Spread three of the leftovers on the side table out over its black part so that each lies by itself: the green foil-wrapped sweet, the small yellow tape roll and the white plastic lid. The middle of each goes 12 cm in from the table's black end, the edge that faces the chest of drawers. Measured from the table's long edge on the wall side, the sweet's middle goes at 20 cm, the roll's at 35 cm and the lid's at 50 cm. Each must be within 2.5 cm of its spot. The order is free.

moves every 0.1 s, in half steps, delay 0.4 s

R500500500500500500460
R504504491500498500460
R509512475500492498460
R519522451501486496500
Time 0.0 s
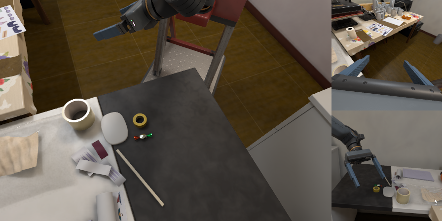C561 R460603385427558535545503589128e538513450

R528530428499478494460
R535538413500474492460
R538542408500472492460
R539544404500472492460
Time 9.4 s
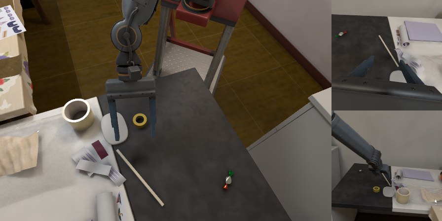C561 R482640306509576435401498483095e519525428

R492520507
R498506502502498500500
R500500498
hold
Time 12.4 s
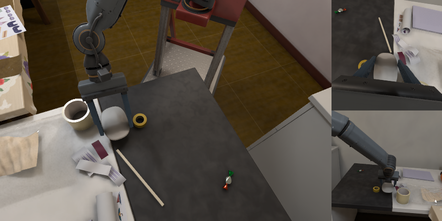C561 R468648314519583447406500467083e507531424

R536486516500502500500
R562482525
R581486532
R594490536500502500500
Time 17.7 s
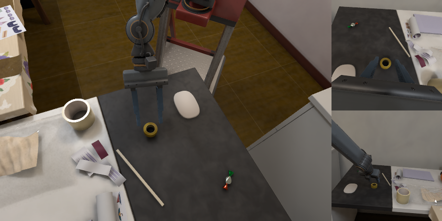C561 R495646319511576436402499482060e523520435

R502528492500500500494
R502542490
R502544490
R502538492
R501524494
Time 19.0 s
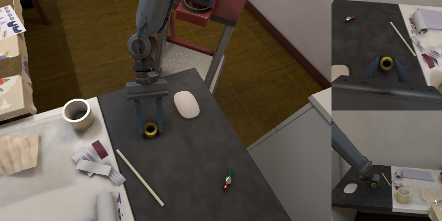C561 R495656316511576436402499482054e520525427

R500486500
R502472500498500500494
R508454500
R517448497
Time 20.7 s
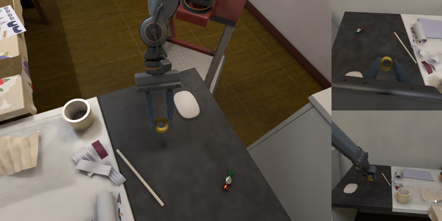C561 R506643315512576436402500481047e527520434

R603520487500492498500
R584538489
R561552492500494500500
R531552496500496500500
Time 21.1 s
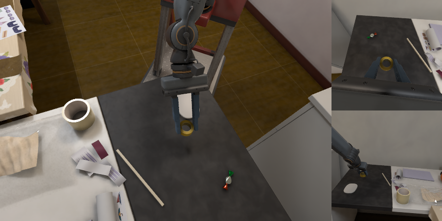C561 R527642311514576436403499477047e534519435

R511538498
R500524498
R500516500500500500519
hold
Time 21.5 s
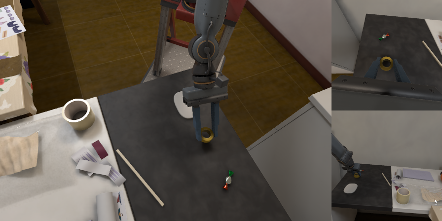C561 R543651310517576437404500473047e539521429

hold
hold
R500500500
hold
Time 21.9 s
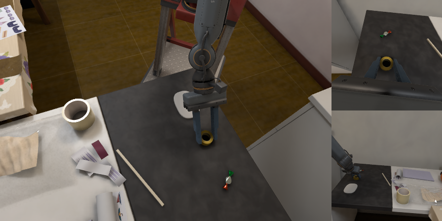C561 R544656309518576437404500473047e539523425

hold
R500486500
R500468502
R496444509
R494428519
R491412535
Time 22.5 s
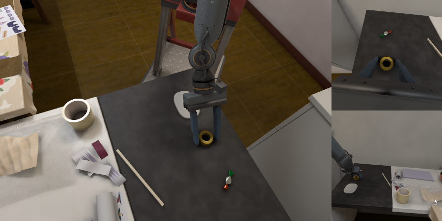C561 R544656309518576437404500473066e539523424

R488414545
R489430543
R491454531
R494478517
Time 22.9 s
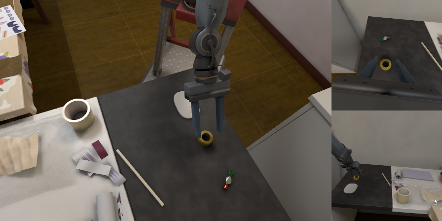C561 R543643312518576437404500473066e540519433

hold
hold
hold
hold
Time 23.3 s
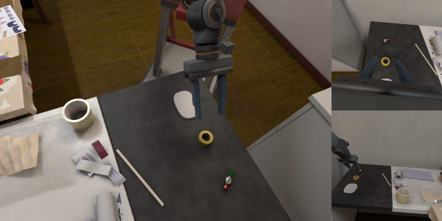C561 R541630320518576437404500473066e541513448

hold
hold
hold
hold
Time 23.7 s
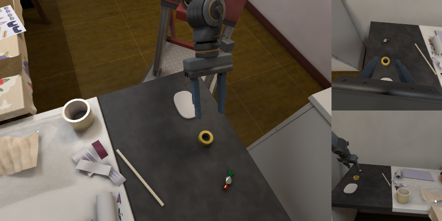C561 R540630320518576438404500473066e541513449

hold
hold
hold
hold
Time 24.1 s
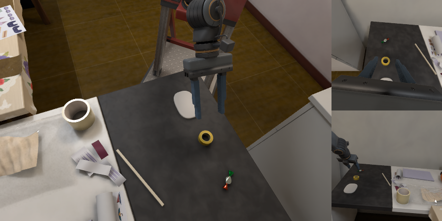C561 R540630320518576438404500473066e541513449

done
